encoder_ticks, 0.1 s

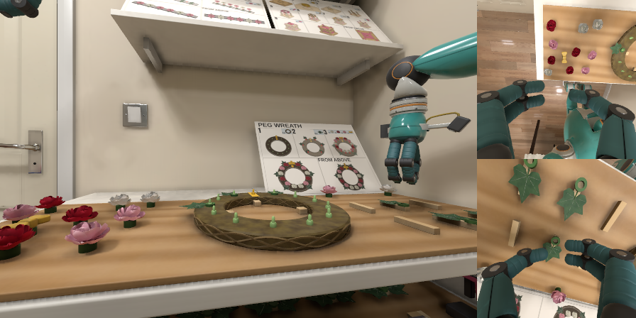R joints 106 96 -75 93 103 -90 -93, 506 -435 928, 0 1 -100, -42 91 1, 23, tips 0 -21 130, 12 19 130, -12 19 131. L joints 163 77 -106 81 -55 110 -53, 480 284 1179, 0 0 -100, 0 -100 0, 32, tips 0 25 130, 12 -24 131, -12 -24 131. Torso joints 383. Base. Head -9 0. Camera 184 -15 980, 99 -16 0, -16 -99 0
3258,3137,1191,3101,3224,1024,990,23,0,-21,130,12,19,130,-12,19,131,3904,2919,843,2971,1417,3300,1446,32,0,25,130,12,-24,131,-12,-24,131,383,0,0,2048,1941,2047

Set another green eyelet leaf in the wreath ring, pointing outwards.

3240,3134,1186,3104,3219,1047,1018,22,0,-21,130,12,19,130,-12,19,131,3904,2919,843,2970,1417,3300,1445,32,0,25,130,12,-24,130,-12,-24,130,383,0,0,2048,1942,2048
